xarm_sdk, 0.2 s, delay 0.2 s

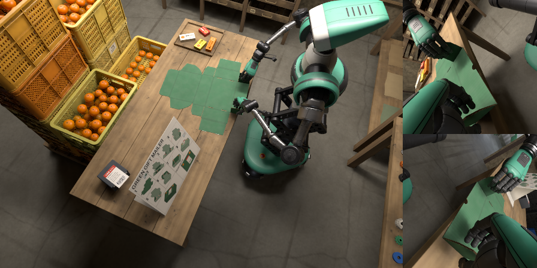R 347 -123 54, 34 -9 -94, 4 100 -8, 26, tips 15 26 124, 21 67 125, 4 67 125, -12 68 121, -27 70 109. L 351 140 54, 34 8 -94, -2 100 8, 26, tips 15 -26 124, 21 -67 125, 4 -67 126, -13 -68 122, -27 -70 109. Base. Camera 380 1030 1409, 10 -45 -89, -97 -24 1
right.set_servo_cartesian([347.1, -122.7, 54.1, -175.0, 20.1, 179.1])
right.set_gripper_position(228)
right.move_thumb(14.9, 26.4, 124.3)
right.move_index(20.9, 67.0, 125.3)
right.move_middle(3.6, 67.4, 125.1)
right.move_ring(-12.1, 67.6, 121.4)
right.move_little(-27.4, 69.8, 109.5)
left.set_servo_cartesian([351.4, 140.0, 53.9, 175.0, 20.1, 179.2])
left.set_gripper_position(226)
left.move_thumb(14.8, -26.4, 124.4)
left.move_index(20.7, -66.9, 125.2)
left.move_middle(3.5, -66.9, 125.6)
left.move_ring(-12.7, -68.0, 121.8)
left.move_little(-27.4, -69.7, 109.4)
base.move(0.0, 0.0, 0.0)

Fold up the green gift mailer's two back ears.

right.set_servo_cartesian([350.3, -120.9, 92.7, -175.1, 19.8, 178.6])
right.set_gripper_position(285)
right.move_thumb(14.8, 22.6, 124.3)
right.move_index(20.9, 70.0, 125.3)
right.move_middle(3.6, 70.8, 125.1)
right.move_ring(-12.1, 70.6, 121.4)
right.move_little(-27.5, 73.2, 109.5)
left.set_servo_cartesian([355.7, 140.6, 94.6, 175.7, 19.7, 180.0])
left.set_gripper_position(276)
left.move_thumb(14.7, -23.3, 124.4)
left.move_index(20.8, -70.5, 125.2)
left.move_middle(3.5, -70.7, 125.6)
left.move_ring(-12.7, -69.9, 121.8)
left.move_little(-27.4, -72.9, 109.4)
